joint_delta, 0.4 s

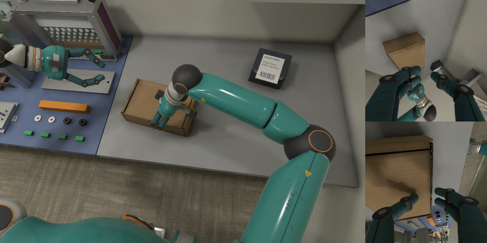R joints 110 50 -67 101 -79 70 80, 483 38 872, -7 44 -89, -99 8 11, 31, tips 0 -24 144, 12 25 145, -12 24 146. L joints 87 101 -46 111 -52 49 11, 541 224 998, 39 -67 -63, 82 -6 57, 19, tips 0 18 146, 12 -19 147, -12 -17 147. Torso joints 355. Base. Camera 207 -162 1505, 39 17 -90, 24 -97 -8

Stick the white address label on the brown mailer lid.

R541539516515497537509505t500497502i500502501m500502501 L620263425291409728656482t500490500i500510500m500509500 B500500500
